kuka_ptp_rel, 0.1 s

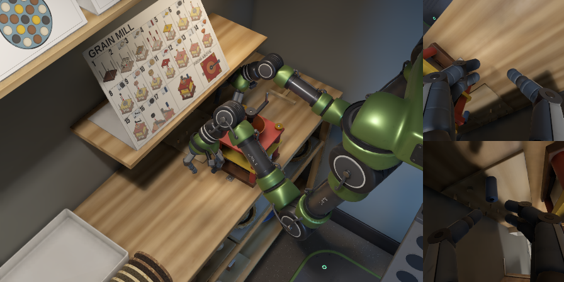R joints -2 16 90 14 -53 -145, 680 -104 95, 24 59 -77, -93 37 -1, 33, tips 0 -26 145, 12 25 146, -12 25 147. L joints -12 11 114 -34 -99 -135, 537 188 142, 0 0 -100, 68 73 0, 41, tips 0 30 146, 12 -28 146, -12 -28 147. Torso joints 639. Base. Camera -57 991 1427, 38 -53 -76, -81 -59 1

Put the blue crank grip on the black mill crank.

R: PTP_REL {A1 -0.18, A2 0.07, A3 -0.32, A4 -0.13, A5 0.28, A6 0.16}
R: GRIP(33.6)
L: GRIP(40.5)
